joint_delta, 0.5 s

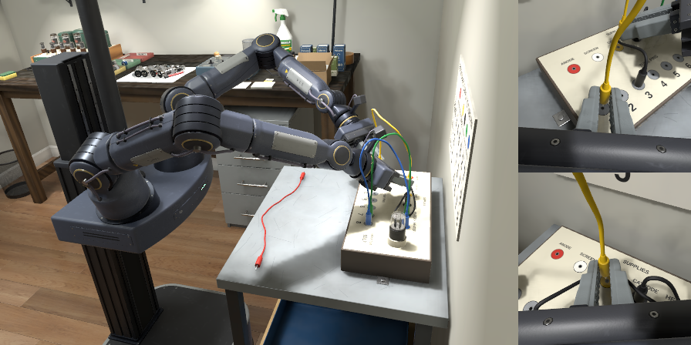R joints 0 65 25 66 112 -6 21, 753 31 942, 71 49 -51, 57 -82 0, 11. L joints 38 58 51 88 131 -12 -22, 674 137 941, 65 -55 -52, -64 -77 0, 11. Torso joints 505. Base. Camera 763 -962 1492, -32 82 -47, 94 32 -9

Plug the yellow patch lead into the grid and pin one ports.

R494510478497496520513489 L512519504503492516490489 B500500500
